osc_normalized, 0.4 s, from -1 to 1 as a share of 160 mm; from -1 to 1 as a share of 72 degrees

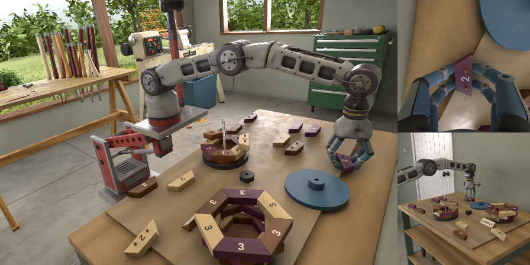R 1077 21 29, -1 0 -100, -90 -44 0, 30, tips 18 -23 146, 18 23 146, -18 23 146, -18 -23 146. Base. Camera 1175 -736 472, -61 67 -43, 76 64 -8

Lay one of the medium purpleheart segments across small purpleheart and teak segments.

[-0.014, -0.012, 0.078, 0.005, 0.005, 0.003, 0.80, 0.000, 0.056, -0.017, 0.000, -0.093, -0.030, 0.000, -0.094, -0.030, 0.000, 0.097, -0.030, 0.000, 0.000, 0.000]
